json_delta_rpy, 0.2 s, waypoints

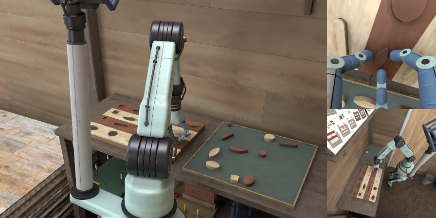R 433 189 52, 0 0 -100, 99 -13 0, 34, tips 0 -25 146, 22 12 146, -21 12 146. Base. Camera -691 -475 904, 74 47 -48, 52 -85 -3

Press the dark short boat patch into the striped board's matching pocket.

{"arm": {"position": {"x": -6.8, "y": 13.0, "z": 3.1}, "thumb": {"thumb_x": 0.0, "thumb_y": -0.6, "thumb_z": 1.0}, "index": {"index_x": 0.6, "index_y": 0.6, "index_z": 0.5}, "middle": {"middle_x": -0.6, "middle_y": 0.1, "middle_z": 0.5}}}
